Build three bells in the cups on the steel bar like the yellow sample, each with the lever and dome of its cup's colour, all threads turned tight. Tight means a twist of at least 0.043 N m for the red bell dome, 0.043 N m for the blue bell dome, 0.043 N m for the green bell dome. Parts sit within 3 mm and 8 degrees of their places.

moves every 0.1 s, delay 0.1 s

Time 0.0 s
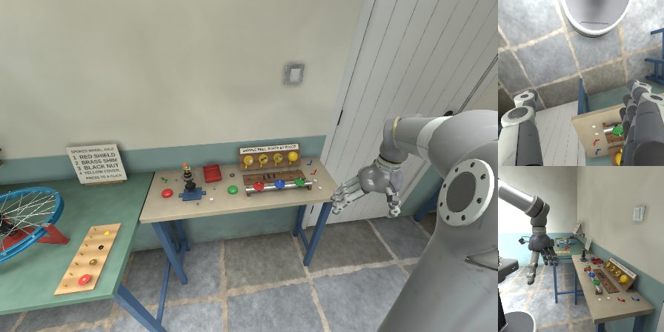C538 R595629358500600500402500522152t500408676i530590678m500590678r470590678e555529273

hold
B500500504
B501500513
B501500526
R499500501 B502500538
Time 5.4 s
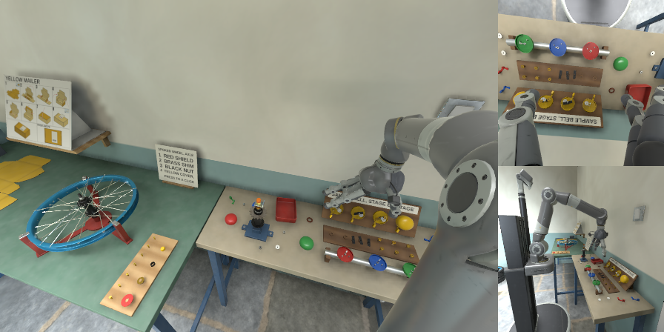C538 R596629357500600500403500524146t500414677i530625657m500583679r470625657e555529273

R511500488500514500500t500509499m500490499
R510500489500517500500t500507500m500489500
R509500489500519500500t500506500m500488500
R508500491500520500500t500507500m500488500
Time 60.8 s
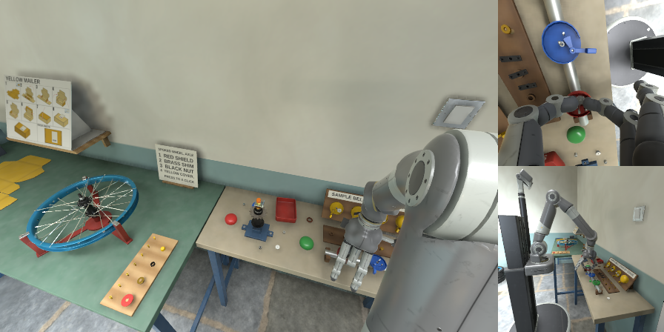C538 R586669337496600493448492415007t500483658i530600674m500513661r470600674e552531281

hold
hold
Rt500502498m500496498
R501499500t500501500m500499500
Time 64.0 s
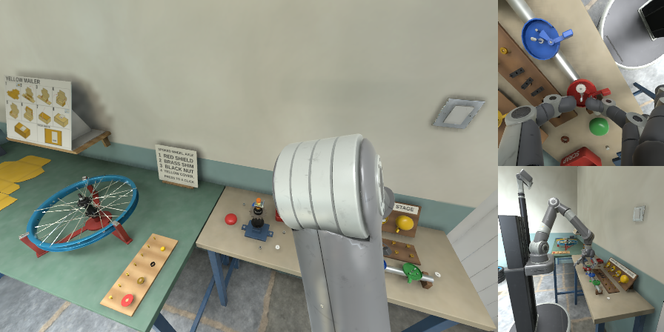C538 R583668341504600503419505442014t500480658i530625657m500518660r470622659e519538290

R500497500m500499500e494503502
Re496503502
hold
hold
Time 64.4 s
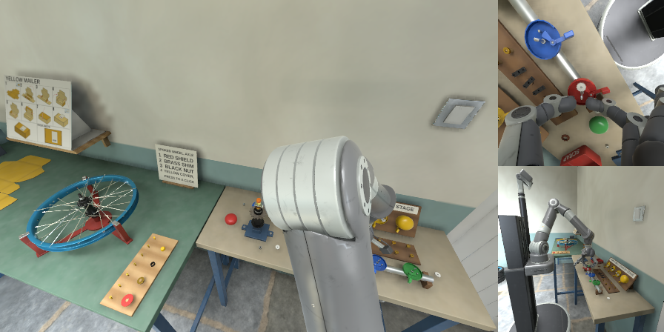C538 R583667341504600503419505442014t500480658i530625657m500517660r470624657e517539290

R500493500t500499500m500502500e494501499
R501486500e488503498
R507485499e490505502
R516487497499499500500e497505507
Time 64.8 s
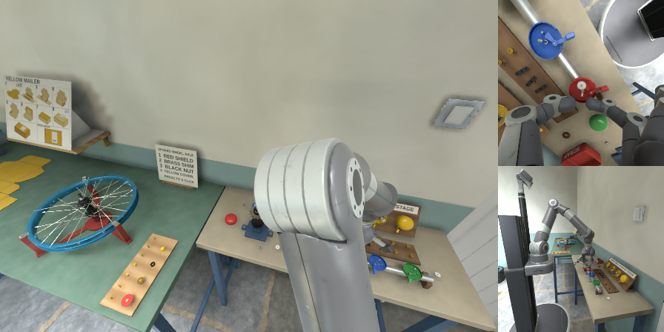C538 R583664341504600503419505442015t500480658i530625657m500519660r470624657e515540290

R530490495499497501500e514502512
R543492492498497502500e527501518
R553495490498496502500e527511532
R557498489498495502500e523523544
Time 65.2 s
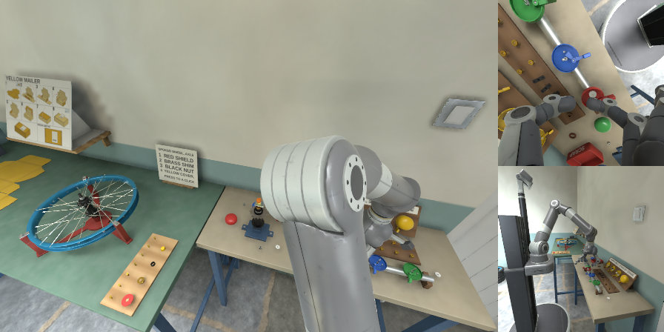C538 R598659338502600501421502438016t500479658i530625657m500519661r470625657e522542299

R556500490498496502500e526528546
R555501490499496502500e536521534
R554503489499495502500e545513522
R555504489499495501500e550511516
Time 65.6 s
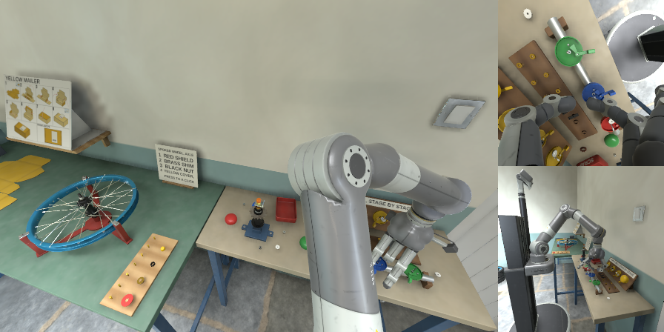C538 R623659333498600499426498433017t500479658i530625657m500519661r470625657e538552314

R557507489498496501500
R557509489498496501500
R554512490499496501500
R549514490499496501500
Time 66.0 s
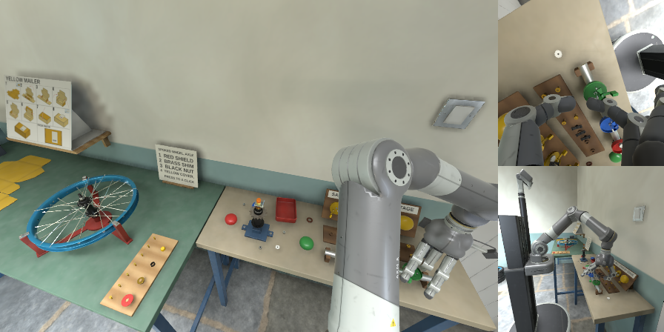C538 R647662328495600495431493428017t500479658i530625657m500519661r470625657e562560320

R538517492499497500500
R525520495500498500500
R513517498
R505513500
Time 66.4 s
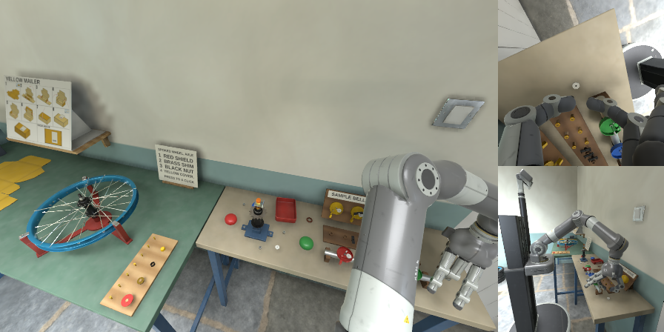C538 R661669325493600493434491425017t500479658i530625657m500519661r470625657e573567322

R500508501
R499504500500500499500
hold
hold
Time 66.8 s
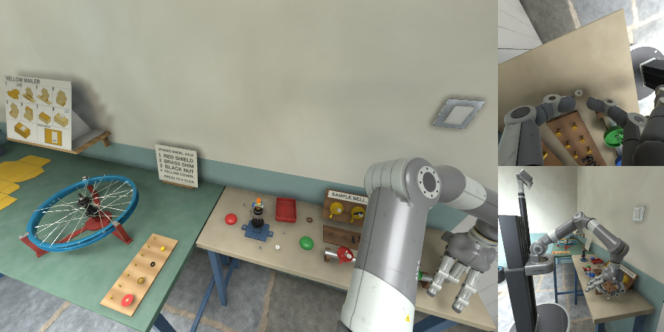C538 R663673325494600494434491425017t500479658i530625657m500519661r470625657e575569323

hold
hold
hold
R499505500
R499511500
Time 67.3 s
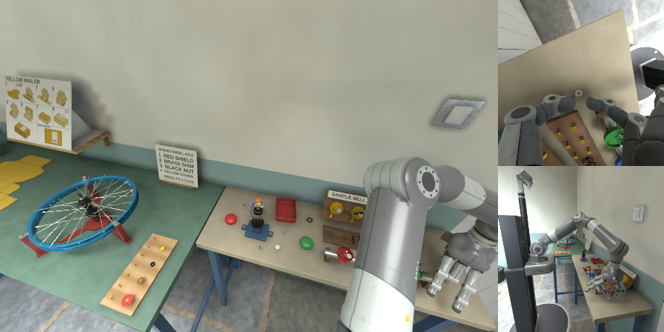C538 R662674325494600494434492425017t500479658i530625657m500519661r470625657e575569323

R500514501
R501513500
R500510500
R500506500
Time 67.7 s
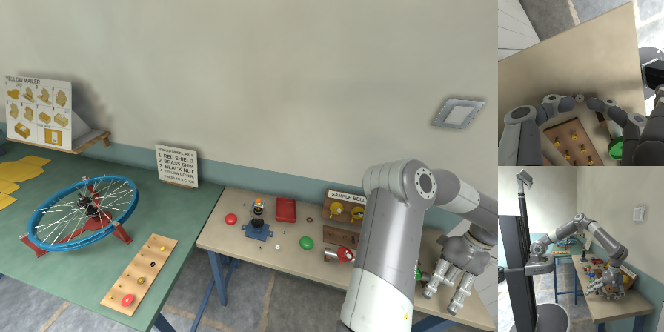C538 R662679325494600494434491425017t500479658i530625657m500519661r470625657e576571324

R500503500
hold
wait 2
Rt500506500m500494500
hold
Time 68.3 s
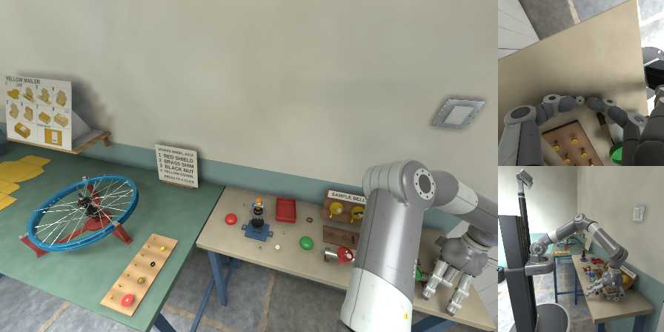C538 R662680326494600494434491425016t500479658i530625657m500519661r470625657e576572324

Rm500494500
Rt500504500m500494500
Rt500500499i500499501m500497498r500499501
Rt500502497i500495505m500495496r500493506
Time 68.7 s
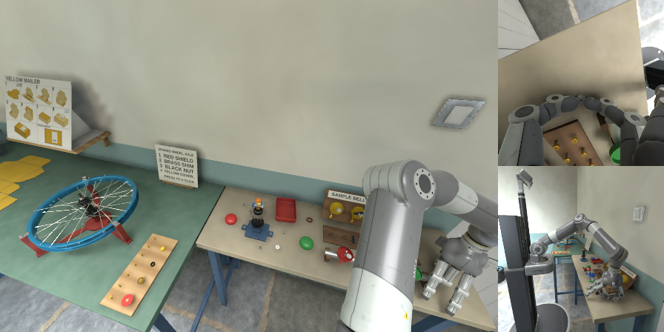C538 R663680326494600494434492425007t500484659i530625657m500514662r470625657e576572324

R499496500i500493506m500495496
R499488500t500504498i500493506m500494497r500492506
R494478500i500492506r500492506
R485468501500499500500i500492506r500492506
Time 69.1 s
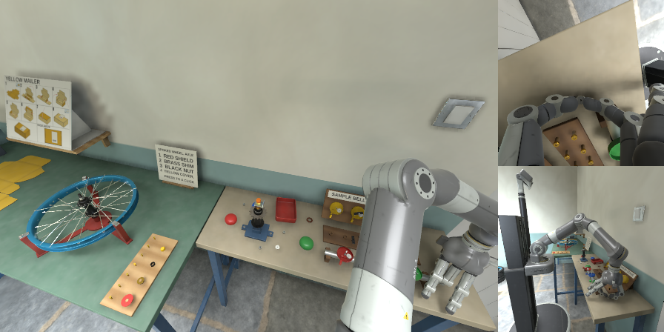C538 R662677325494600494434492425007t500483658i530618663m500514661r470616664e574569323

R471465502500497500500i500492506r500492505
R455468503500495500500i500492505m500493497r500492505
R444476504499494500500r500493504
R439484504499494500500i500496502r500493504
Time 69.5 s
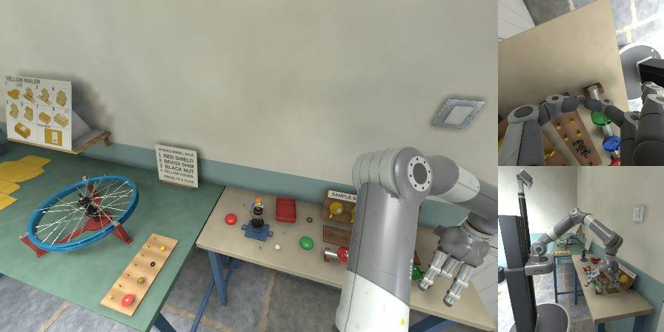C538 R650664326495600494437493423007t500484658i530609669m500514661r470607670e562559319

R438492504499494501500t500503499i500495502m500493496
R441498503499494501500
R449503503499495501500i500496502r500498501
R460507503499496501500
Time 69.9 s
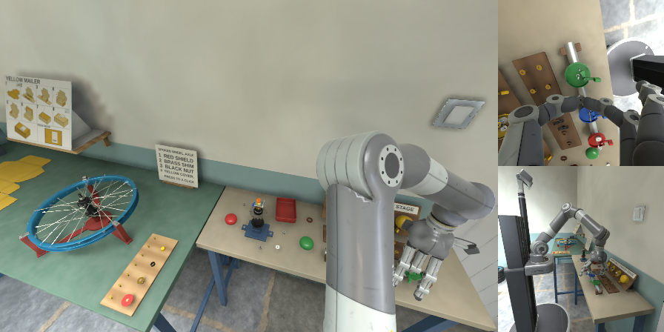C538 R624660328497600494445493417006t500484658i530602672m500514661r470601673e540548311

R474510502
R488511501500499501500
R496510500
R500506500
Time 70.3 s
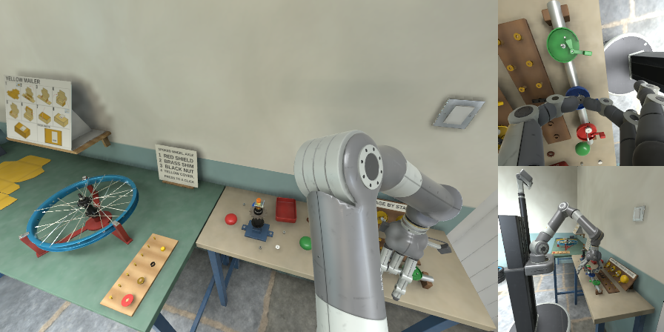C538 R612663329496600493448492415006t500484658i530600673m500514661r470600674e532547308

hold
hold
hold
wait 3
R500502501
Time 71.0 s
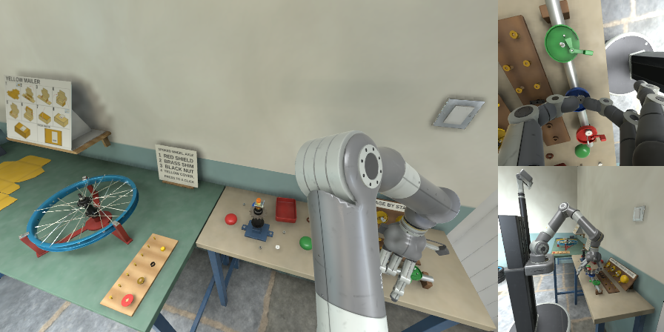C538 R612665329496600493448492415006t500484658i530600673m500514661r470600674e532547309

R499505502
R500506501
R500504500
R500503500
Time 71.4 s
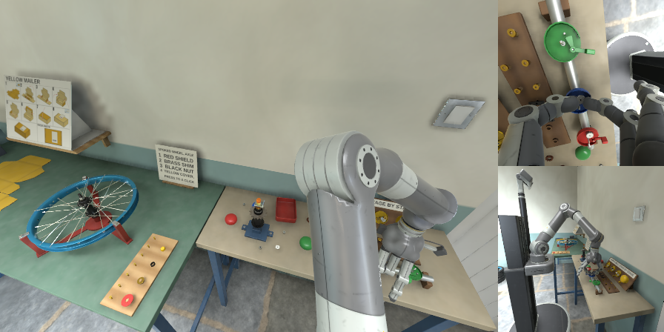C538 R611667329496600493448492415006t500484658i530600673m500514661r470600674e532548310

hold
R500502500
hold
hold
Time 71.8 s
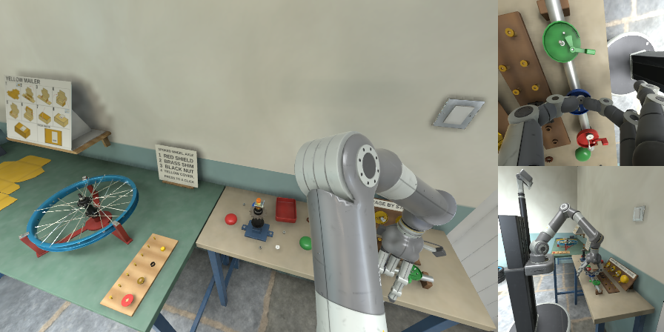C538 R611668329496600493448492415006t500484658i530600673m500514661r470600674e533548310

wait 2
R500502501
R500503501
R500503500
R500502500
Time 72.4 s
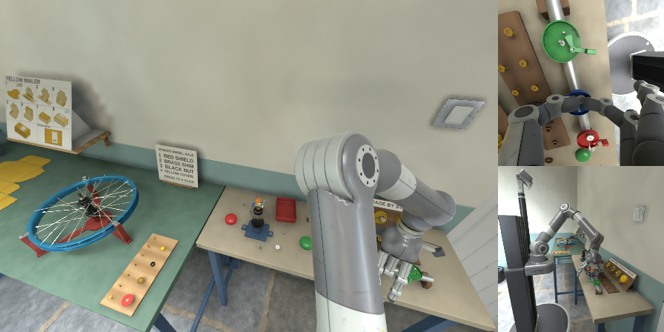C538 R611668329496600493448492415006t500484658i530600673m500514661r470600674e533549311

hold
hold
hold
Rt500501500m500496498
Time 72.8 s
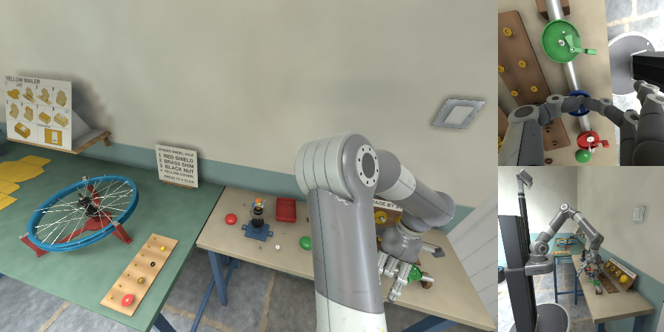C538 R611669329496600493448492415006t500484658i530600673m500514661r470600674e533549311

R500499500t500500499m500499500
R500498501500501500500t500498500m500502500
R499497502501503499500t500497500m500503500
R497496504503510498500t500496500i500502499m500505500r500502499
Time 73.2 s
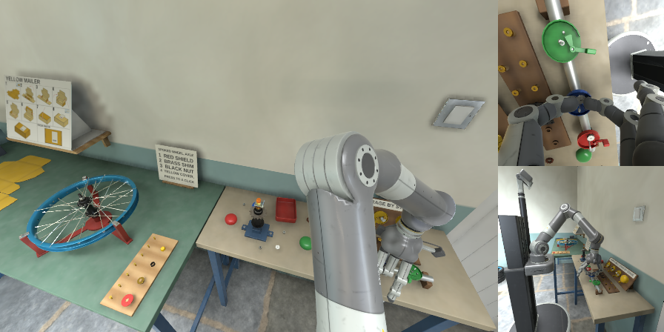C538 R611668330496600493447492416008t500483658i530600673m500514661r470600674e533549311

R495497506505518497500t500498500i500513493m500503499r500513492
R493498507505522495500t500499500i500518489r500516490
R493499508505522494500i500516489r500517488
R495501506504516496500i500510492r500512491e483505500
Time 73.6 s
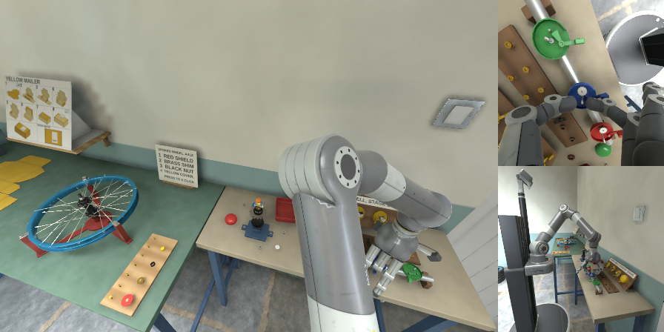C538 R609667333501600500426501433014t500481658i530615665m500518660r470613666e526550310

R498503503502508498500i500507494r500508493e493503500
R500504501i500505496r500505496
R500504500i500503497
R500503499500500500500
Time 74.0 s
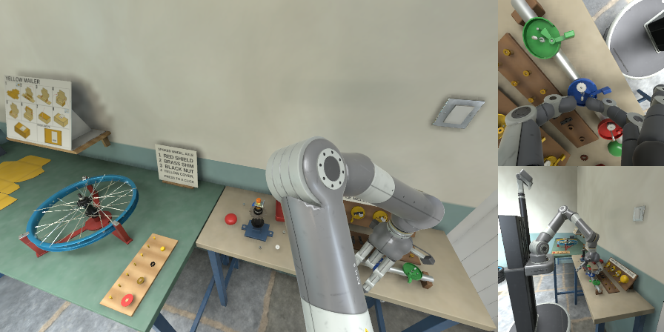C538 R608668334504600503419505442014t500480658i530624658m500518660r470624658e521551310

R500501498i500501499
Ri500505496m500500501
hold
R500500499i500502498
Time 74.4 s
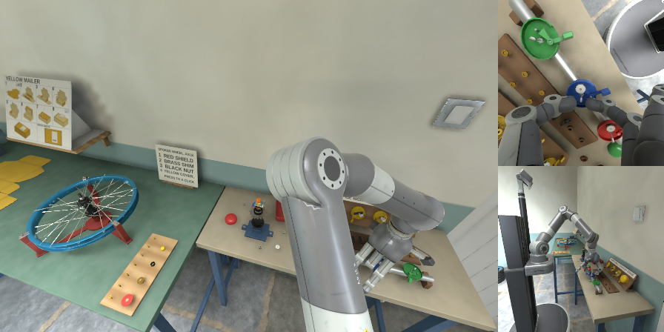C538 R608669334504600503419505442013t500480658i530624658m500517660r470624657e521551311

R500499500
R500497500
R500495500
R500496501
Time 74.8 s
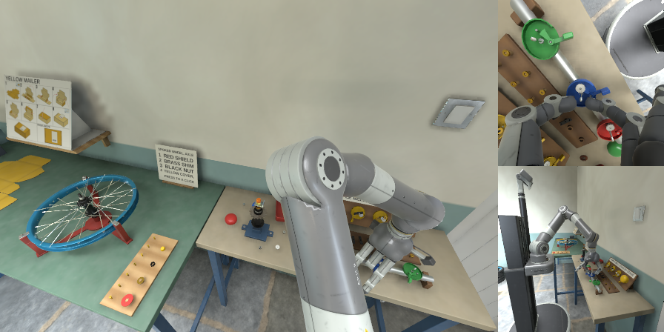C538 R608668333504600503419505442013t500480658i530625657m500517660r470624657e521551310

R500498501
R500499500
hold
hold
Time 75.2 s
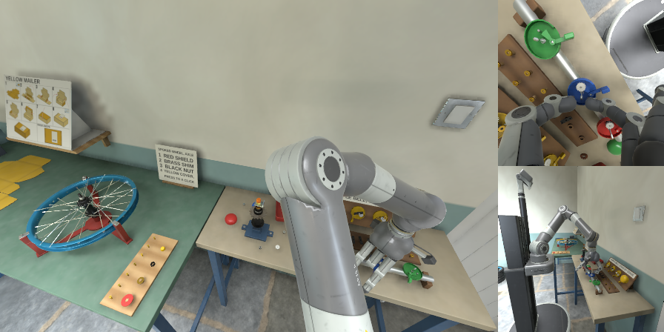C538 R608667334504600503419505442013t500480658i530625657m500517660r470624657e521551310

hold
R500493500t500498500m500502500
R498486500
R492484502
R483486504499499501500
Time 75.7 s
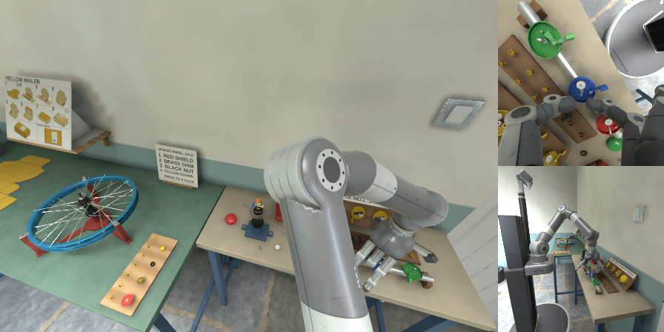C538 R608664334504600503419505442016t500479658i530625657m500519660r470624657e520550308

R469490507499497501500
R456493509499496502500
R446496511498496502500e467499478
R442498512498496502500
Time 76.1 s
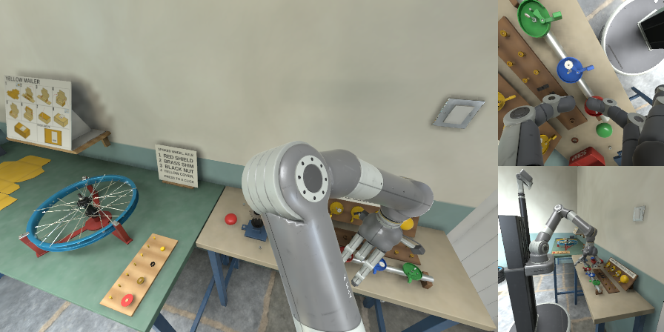C538 R595659337503600502421504439017t500478658i530625657m500519660r470624657e510548301

R441500513498495503500
R440502513498495503500
R441503513498495503500e474506480
R441505513498495503500e478506481
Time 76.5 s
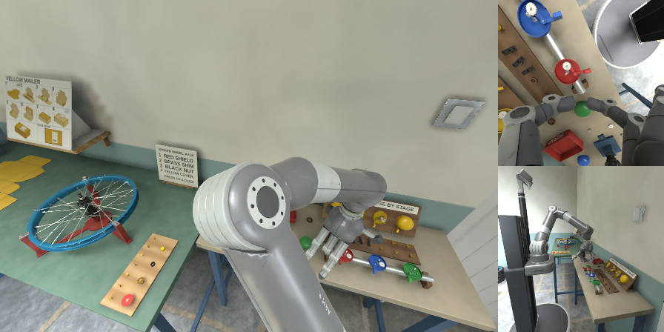C538 R569659342500600499425500433017t500478658i530625657m500519660r470624657e494551291

R442508513497495503500e479508484
R442510513497495503500
R446512512498496503500
R452516510499496503500
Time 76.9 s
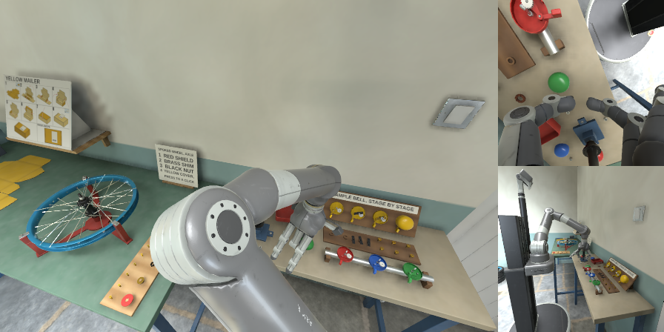C538 R543662348497600495431495428017t500478658i530625657m500519660r470624657e484554283

R465519508499497502500
R477520505
R489517503500499502500
R497512501
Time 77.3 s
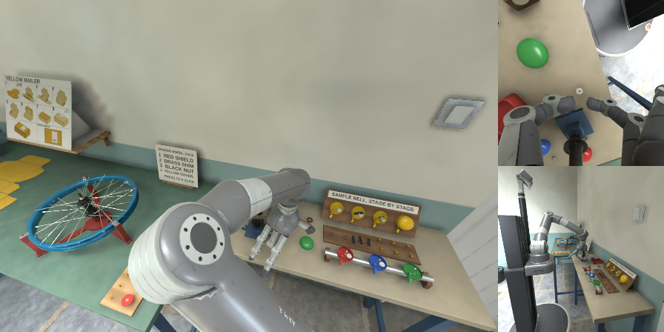C538 R526670351495600493434492425017t500478658i530625657m500519660r470624657e476561283

R501507500
hold
R500501500
hold
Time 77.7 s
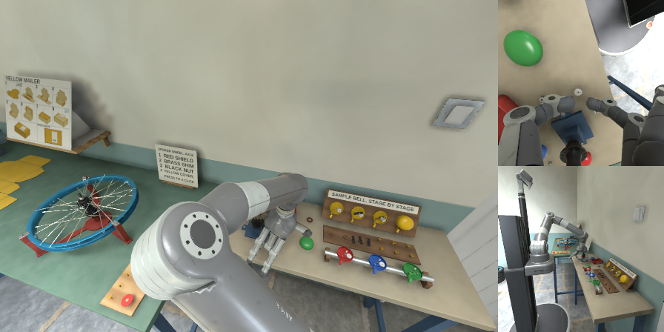C538 R526673351494600493434491425017t500478658i530625657m500519660r470624657e476562284

hold
hold
hold
R501505500
R501510499
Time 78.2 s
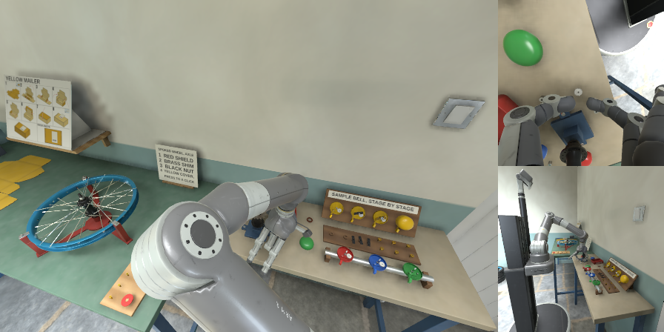C538 R525673351494600493434491425017t500478658i530625657m500519660r470624657e476562284

R502513499
R502513500
R501510500
R500506500
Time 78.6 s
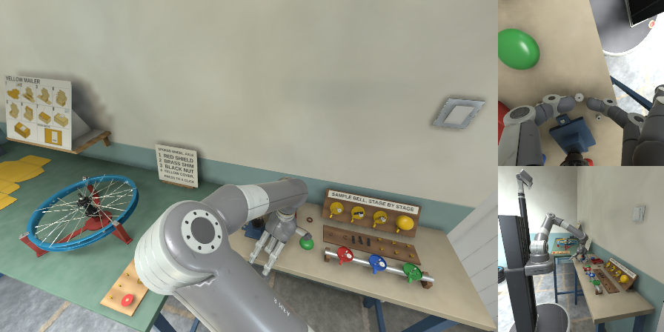C538 R526679351494600493434491425017t500478658i530625657m500519660r470624657e475565288

R500502500
hold
hold
Rt500506500m500495500
hold
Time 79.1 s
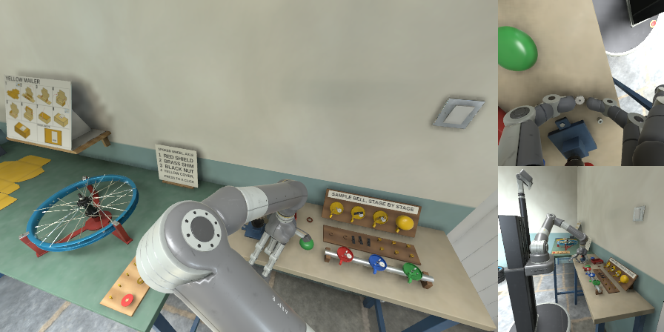C538 R526680351494600493434491425017t500478658i530625657m500519660r470624657e475566288

Rm500494500
Rt500504500m500494500
Rt500503500m500494500
Rt500500499i500499501m500497498
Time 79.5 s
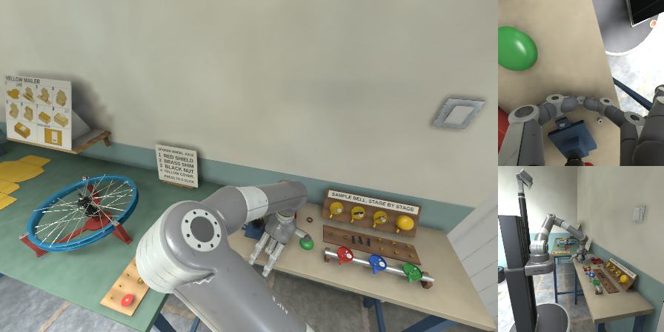C538 R526680351494600493434491425007t500484659i530625657m500514661r470624657e475565288

Rt500501498i500494505m500495496r500493505
Rt500502497i500493506r500493506
R501497500t500504498i500492506m500494497r500492506
R501490500i500492506r500492506
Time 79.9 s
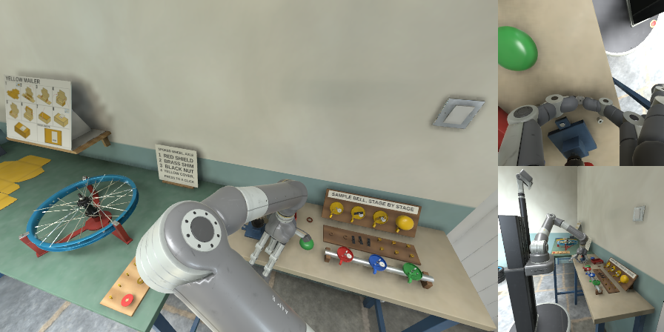C538 R526680351494600493434491425007t500483658i530619662m500513660r470618662e475565288

R507481498i500492506r500492506
R517475495i500492505r500492505
R531474492500499499500i500492505r500492505e519478497
R544476488500498499500i500492505r500492505
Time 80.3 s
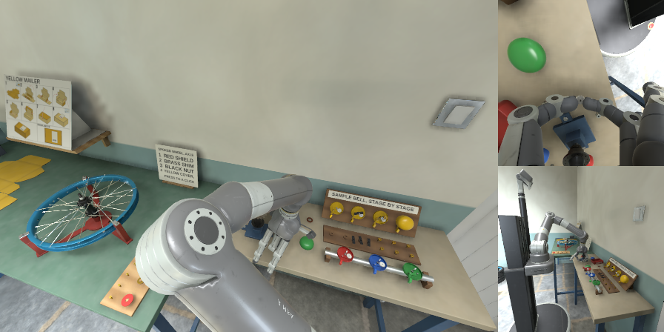C538 R530673350494600494434491425006t500483658i530611668m500513661r470610668e478561286

R553480486500498500500i500492504r500493504
R558485485499498500500
R559488484499498500500
R558491484500497500500
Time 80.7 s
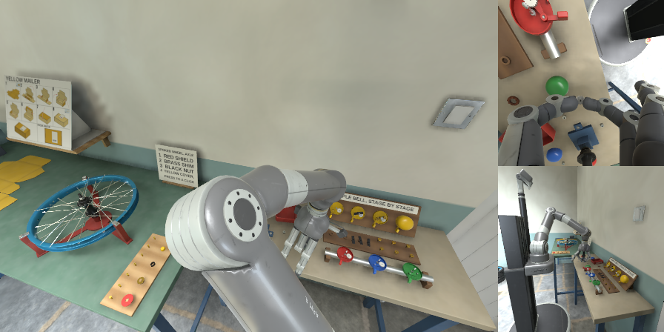C538 R551664345494600494437492423006t500483658i530601673m500513661r470601673e490552289

R558492484500497499500e536488515
R559494485500498499500e537490516
R559495485500498499500e538493518
R559496485500497499500e538496518
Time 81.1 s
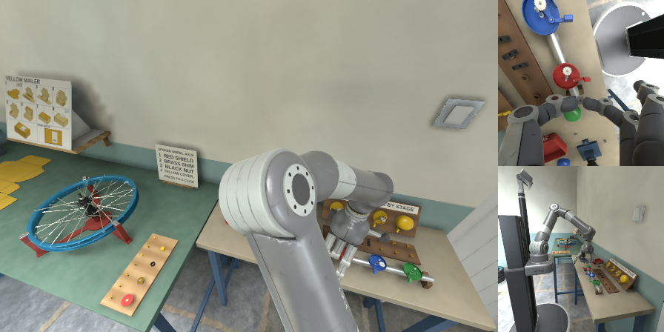C538 R580660337494600494440491420006t500483658i530600673m500513661r470601673e511545298

R559497485500497499500e539499518
R559498484500497499500e540501518
R559499484500497499500e541503518
R559501485500498499500e543506518
